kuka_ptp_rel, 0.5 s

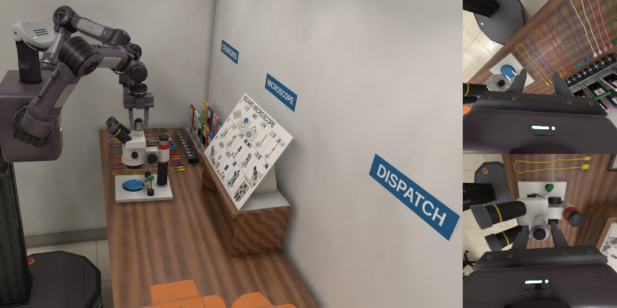R joints 151 14 -122 105 -62 52 -95, 424 -40 310, 3 -1 -100, 100 4 3, 45. L joints 162 33 -137 111 -74 52 109, 418 202 326, -1 0 -100, 67 74 0, 54. Torso joints 654. Base. Camera 256 -1502 942, 33 83 -45, 94 -31 11

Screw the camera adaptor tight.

R: PTP_REL {A1 -0.06, A2 0.03, A3 0.09, A4 0.14, A5 0.04, A6 -0.10, A7 0.16}
R: GRIP(19.5)
